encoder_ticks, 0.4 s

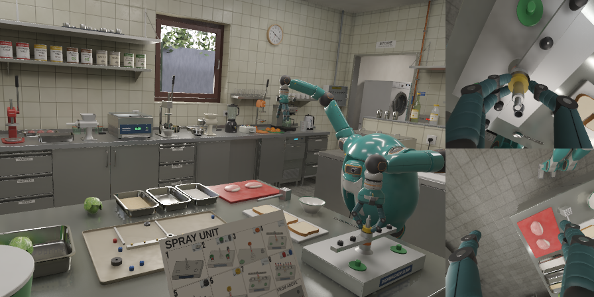R joints -3 147 14 63 -37 106 85, 385 -456 444, 0 0 -100, 0 100 0, 126, tips 0 -75 146, 12 74 147, -12 74 147. L joints 75 98 -66 79 -78 87 -36, 432 578 153, 2 3 -100, 81 -59 -1, 25, tips 0 21 145, 12 -20 146, -12 -21 146. Torso joints 470. Base. Camera 1215 1600 640, -21 -96 -19, -98 20 6
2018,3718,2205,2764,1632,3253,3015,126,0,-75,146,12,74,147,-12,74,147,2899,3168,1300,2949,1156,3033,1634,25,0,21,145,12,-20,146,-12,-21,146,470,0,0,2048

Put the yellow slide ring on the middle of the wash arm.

2018,3718,2205,2764,1632,3253,3015,126,0,-75,146,12,74,147,-12,74,147,2898,3168,1300,2949,1156,3032,1634,32,0,25,146,12,-24,146,-12,-26,146,470,0,0,2048
